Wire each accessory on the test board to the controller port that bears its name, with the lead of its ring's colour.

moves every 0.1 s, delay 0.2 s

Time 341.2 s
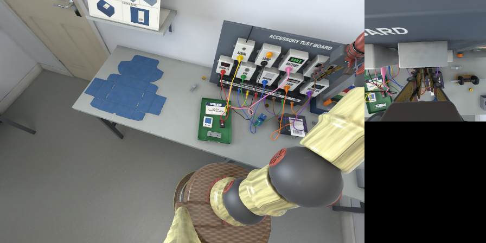C565 R664649378506598518595500467020e590552292

hold
hold
hold
R498494495
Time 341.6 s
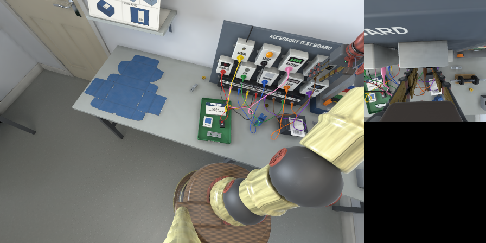C565 R664649378506598518595500467045e590552292

R495487488
R489478480501500499500
R482470473503500499500
R470467474508500497500
R456470479514500496500
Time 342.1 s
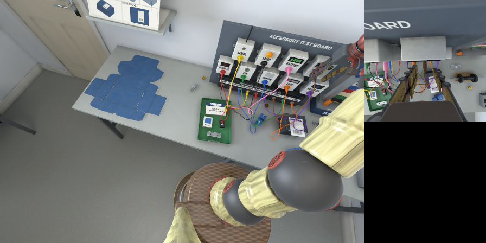C565 R663647375506598518595500467045e587548287

R445473484517500495500
R443474486518500494500
R443474487519500494500
R443474487519500494500
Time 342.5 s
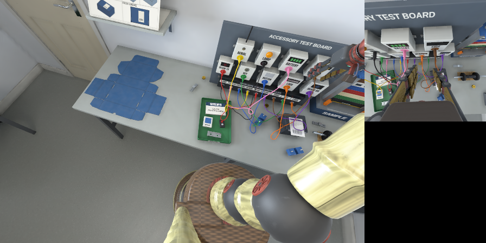C565 R646633366512593536595500467045e568537269

R444474487519500494500
R449477488517499495500
R458481489514499496500
R469485493510499498500
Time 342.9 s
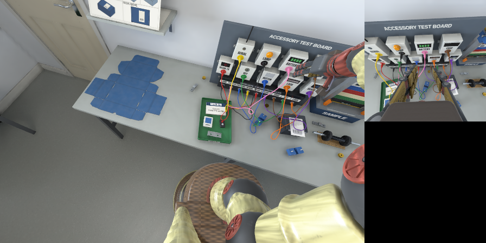C564 R623623361522578559594499467045e546534244

R480490496507499499500
R491495498
hold
hold
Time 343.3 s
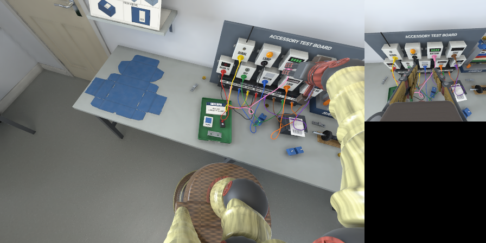C564 R609617359525566571594500467045e535538229

hold
hold
R501498498
R502498498
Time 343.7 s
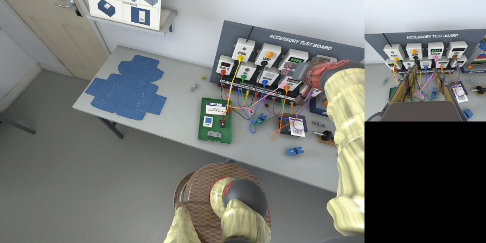C564 R608616358524565572595500468045e535538228

Re503480505
hold
hold
hold
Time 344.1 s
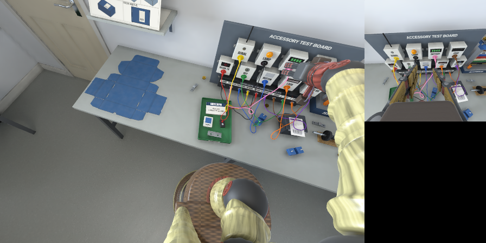C564 R609616358524565572595500468045e534538228

hold
hold
hold
hold
